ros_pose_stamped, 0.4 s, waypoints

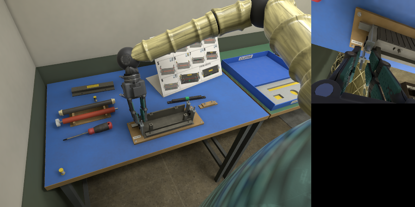R 610 -189 93, -48 15 -86, -29 -96 -1, 21. Base. Camera 174 101 671, 55 -47 -69, -63 -78 3
pose: {position: {x: 0.6098, y: -0.1893, z: 0.0933}, orientation: {x: -0.955, y: 0.139, z: 0.258, w: 0.042}}
gripper: {position: 0.0214}
base: {forward: 0.0000, left: 0.0000, turn_left: 0.000}

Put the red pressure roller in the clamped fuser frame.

pose: {position: {x: 0.6094, y: -0.1892, z: 0.0972}, orientation: {x: -0.955, y: 0.139, z: 0.257, w: 0.042}}
base: {forward: 0.0001, left: 0.0000, turn_left: 0.000}
